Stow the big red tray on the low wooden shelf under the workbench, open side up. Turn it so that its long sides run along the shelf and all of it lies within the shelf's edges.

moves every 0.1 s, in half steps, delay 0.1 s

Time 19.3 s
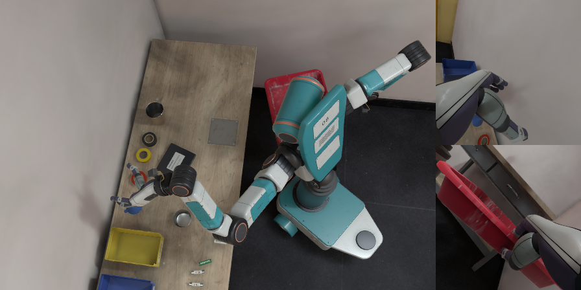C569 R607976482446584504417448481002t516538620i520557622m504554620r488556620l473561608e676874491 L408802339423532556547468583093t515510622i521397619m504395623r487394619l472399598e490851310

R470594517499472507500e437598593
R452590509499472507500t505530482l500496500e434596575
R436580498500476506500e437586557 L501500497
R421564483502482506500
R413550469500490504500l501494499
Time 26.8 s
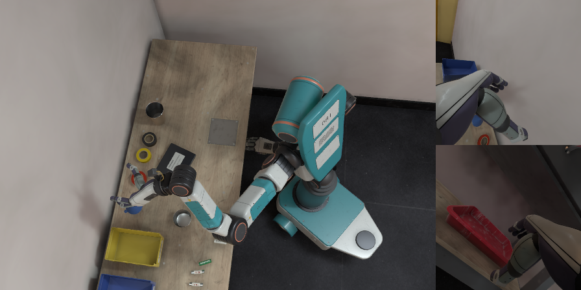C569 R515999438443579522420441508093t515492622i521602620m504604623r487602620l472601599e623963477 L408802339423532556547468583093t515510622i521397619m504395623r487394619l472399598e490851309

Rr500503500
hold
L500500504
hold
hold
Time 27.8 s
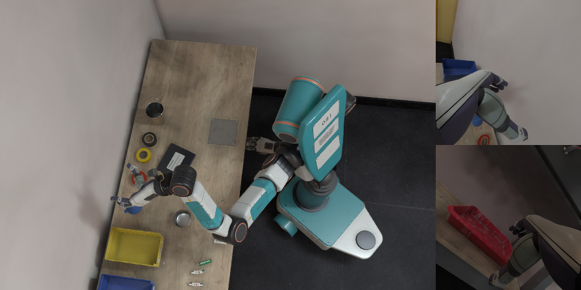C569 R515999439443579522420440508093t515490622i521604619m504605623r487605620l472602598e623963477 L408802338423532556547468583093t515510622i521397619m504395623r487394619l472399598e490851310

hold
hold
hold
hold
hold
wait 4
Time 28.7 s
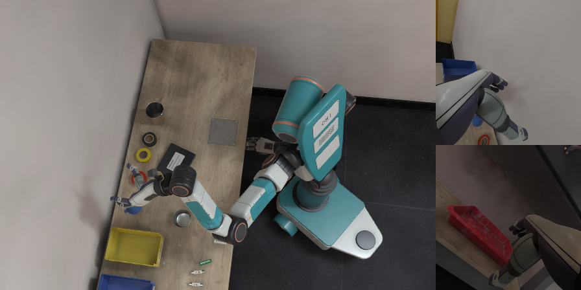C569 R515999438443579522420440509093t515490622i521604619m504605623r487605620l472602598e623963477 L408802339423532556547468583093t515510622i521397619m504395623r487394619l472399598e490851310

hold
R500500500 L500500500
hold
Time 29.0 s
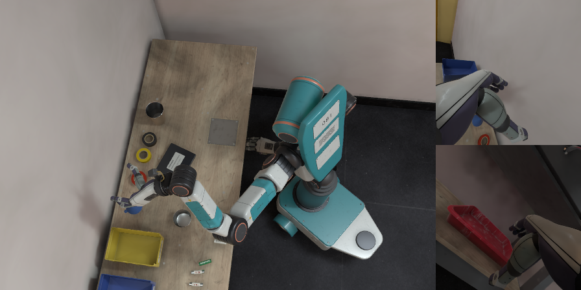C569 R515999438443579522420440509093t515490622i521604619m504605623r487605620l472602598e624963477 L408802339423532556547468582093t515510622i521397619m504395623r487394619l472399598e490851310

hold
hold
hold
R500498500
hold
hold
hold
hold
hold
hold
hold
R500500500
hold
hold
hold
hold
hold
hold
hold
hold
hold
hold
hold
hold
L499500503
hold
hold
hold
hold
hold
hold
hold
hold
hold
hold
hold
hold
hold
hold
hold
L501498497
L500500496
hold
hold
hold
L502498499
hold
L501498502
hold
hold
hold
hold
hold
hold
hold
hold
hold
hold
hold
hold
hold
hold
hold
L501500502
L501498502
hold
hold
hold
hold
hold
hold
hold
hold
hold
hold
hold
hold
hold
hold
hold
L501500497
Re493498505 L500500496
hold
hold
R502500499 L502500499
hold
L501498502
L501498502
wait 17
R500498500
L500500500
L499500503
hold
hold
hold
hold
hold
hold
hold
hold
hold
hold
hold
hold
hold
hold
hold
R501500497 L501500497
L502498495
hold
hold
R500498500
done
